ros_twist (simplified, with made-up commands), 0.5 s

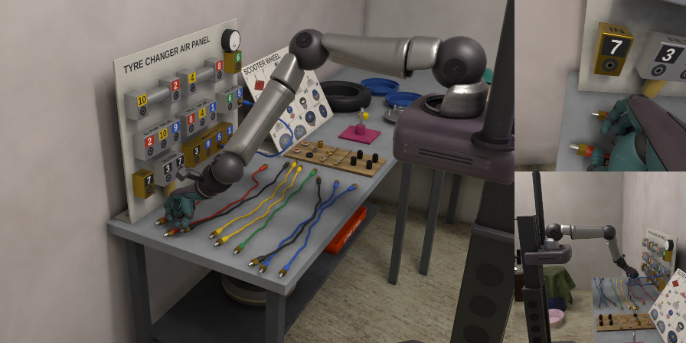R 648 299 816, 16 37 -92, 92 -40 -1, 11, tips 17 28 106, 17 65 108, 7 43 74, -10 40 66, -21 39 59. Base. Camera -173 1310 1616, 44 -78 -45, -87 -50 1

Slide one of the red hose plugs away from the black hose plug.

twist: {linear: {x: 0.045, y: -0.060, z: 0.024}, angular: {x: 0.13, y: -0.05, z: 0.05}}
gripper: {position: 0.011}
thumb: {thumb_x: 0.000, thumb_y: 0.000, thumb_z: 0.000}
index: {index_x: 0.000, index_y: 0.000, index_z: 0.000}
middle: {middle_x: 0.000, middle_y: 0.000, middle_z: 0.000}
ring: {ring_x: 0.000, ring_y: 0.000, ring_z: 0.000}
little: {little_x: 0.000, little_y: 0.000, little_z: 0.000}
cmd_vel: {linear: {x: 0.000, y: 0.000}, angular: {z: 0.000}}
